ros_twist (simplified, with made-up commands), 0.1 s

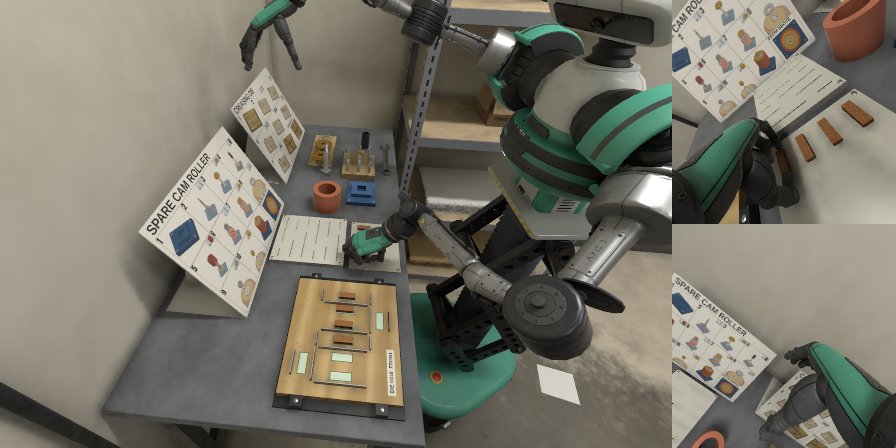R 655 -159 432, -3 1 -100, 100 0 -3, 96, tips 15 -12 123, 21 106 124, 4 106 125, -13 107 122, -28 104 102. L 419 66 7, 1 0 -100, -100 8 -1, 21, tips 17 -21 106, 17 -71 108, 6 -44 66, -9 -40 58, -21 -41 53. Base. Camera 506 624 657, -1 -73 -68, -100 -1 3

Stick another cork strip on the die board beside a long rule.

right_twist: {linear: {x: 0.000, y: 0.000, z: 0.000}, angular: {x: 0.00, y: 0.00, z: 0.00}}
right_gripper: {position: 0.096}
right_thumb: {thumb_x: 0.000, thumb_y: 0.000, thumb_z: 0.000}
right_index: {index_x: 0.000, index_y: 0.000, index_z: 0.000}
right_middle: {middle_x: 0.000, middle_y: 0.000, middle_z: 0.000}
right_ring: {ring_x: 0.000, ring_y: 0.000, ring_z: 0.000}
right_little: {little_x: 0.000, little_y: 0.000, little_z: 0.000}
left_twist: {linear: {x: 0.000, y: 0.000, z: 0.000}, angular: {x: 0.00, y: 0.00, z: 0.00}}
left_gripper: {position: 0.007}
left_thumb: {thumb_x: 0.000, thumb_y: 0.000, thumb_z: 0.000}
left_index: {index_x: 0.000, index_y: 0.000, index_z: 0.000}
left_middle: {middle_x: 0.000, middle_y: 0.000, middle_z: -0.015}
left_ring: {ring_x: 0.000, ring_y: 0.000, ring_z: 0.000}
left_little: {little_x: -0.002, little_y: -0.005, little_z: -0.012}
cmd_vel: {linear: {x: 0.000, y: 0.000}, angular: {z: 0.00}}
